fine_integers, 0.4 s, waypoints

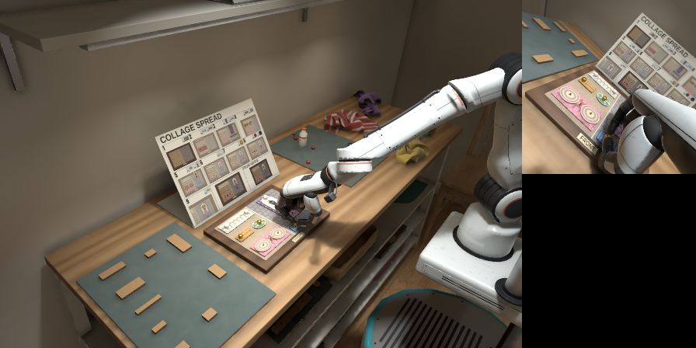R 502 376 35, 0 0 -100, 98 20 0, 0, tips 24 52 154, 26 80 156, 9 64 89, -15 60 80, -31 59 72. Base. Camera 9 1129 790, 54 -64 -54, -75 -66 3
50230,37597,3545,19916,24265,-14,0,2415,5184,15423,2588,7981,15631,901,6385,8926,-1453,6003,8006,-3104,5910,7239,0,0,0

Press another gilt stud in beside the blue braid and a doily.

50160,37639,3037,19921,24257,-9,0,2550,6061,15019,2729,7170,15218,900,6311,8964,-1475,5975,7970,-3028,5866,7277,-4,-10,-1
